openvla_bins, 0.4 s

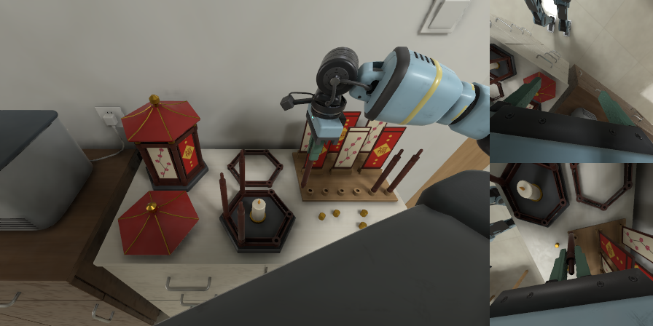R 176 -27 555, 0 70 72, 0 -72 70, 15. L -299 109 180, 0 70 71, -92 28 -27, 110. Base. Head -23 46. Camera 577, 0 -70 -72

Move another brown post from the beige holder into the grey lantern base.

66 133 129 128 128 128 12 128 128 128 128 128 128 255 128 128 128 128 128
